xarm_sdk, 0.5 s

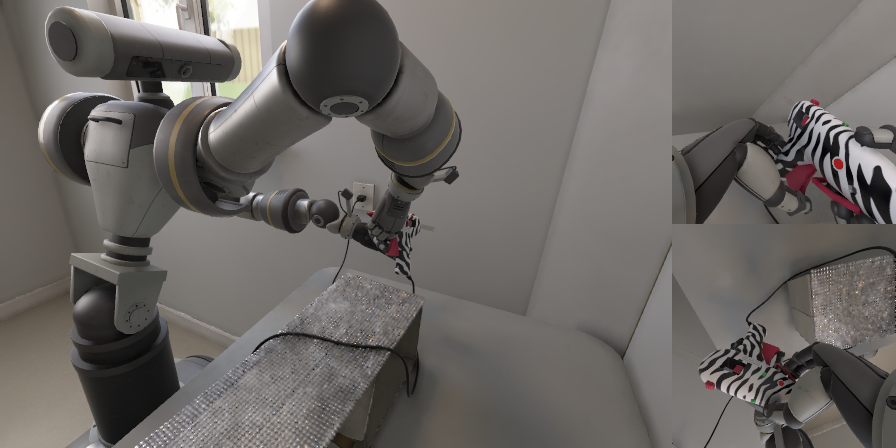R 403 -396 252, 70 56 -44, -52 -3 -86, 34, tips 14 15 104, 17 62 105, 2 61 105, -11 55 101, -23 59 92. L 427 -421 180, -54 -83 -16, -83 49 28, 60, tips 13 1 105, 18 -70 105, 3 -72 105, -10 -68 102, -23 -70 92. Camera -242 -615 516, 82 43 -38, 47 -88 1
right.set_servo_cartesian([402.9, -395.7, 252.0, -117.2, 15.7, -59.3])
right.set_gripper_position(362)
right.move_thumb(14.2, 14.5, 104.4)
right.move_index(16.9, 61.5, 104.5)
right.move_middle(2.3, 61.3, 105.0)
right.move_ring(-10.6, 55.1, 100.9)
right.move_little(-23.1, 59.0, 91.6)
left.set_servo_cartesian([426.7, -420.7, 180.3, 120.1, -71.0, -61.9])
left.set_gripper_position(631)
left.move_thumb(12.7, 1.5, 104.5)
left.move_index(17.6, -69.8, 105.4)
left.move_middle(3.0, -72.1, 105.4)
left.move_ring(-10.3, -67.5, 102.2)
left.move_little(-23.0, -70.0, 91.6)

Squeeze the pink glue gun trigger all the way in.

right.set_servo_cartesian([403.1, -395.6, 252.5, -117.2, 15.5, -59.3])
right.set_gripper_position(208)
right.move_thumb(11.2, 45.5, 94.4)
right.move_index(17.5, 47.6, 101.2)
right.move_middle(4.2, 48.0, 101.4)
right.move_ring(-10.3, 53.0, 100.2)
right.move_little(-23.0, 59.7, 91.5)
left.set_servo_cartesian([426.3, -420.7, 180.6, 120.1, -71.0, -61.9])
left.set_gripper_position(278)
left.move_thumb(17.7, -52.9, 89.1)
left.move_index(17.2, -34.6, 95.2)
left.move_middle(3.6, -46.6, 98.9)
left.move_ring(-10.4, -62.0, 102.1)
left.move_little(-22.9, -64.2, 91.7)
